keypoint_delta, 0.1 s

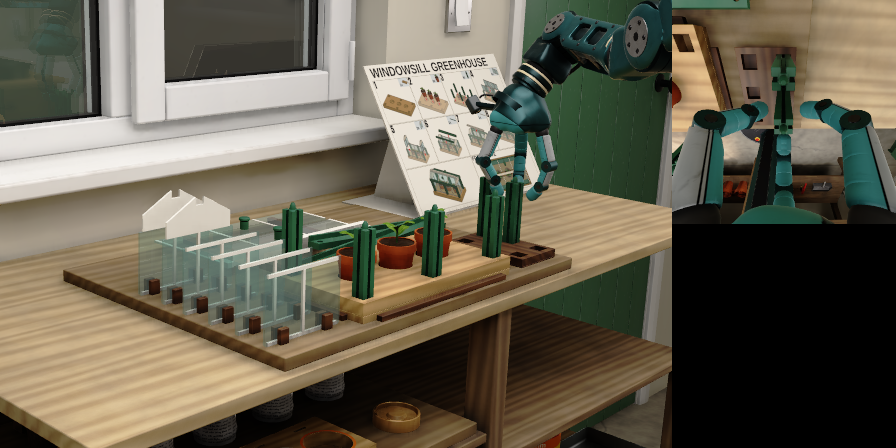R 292 360 1635, 0 100 0, 96 0 28, 42, tips 0 -29 152, 25 15 152, -25 15 153. Base. Camera 1380, 1 25 97, 100 -3 0

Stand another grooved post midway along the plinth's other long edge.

R500500500511500503490500497t500508500i493497500m508496500 B500500500
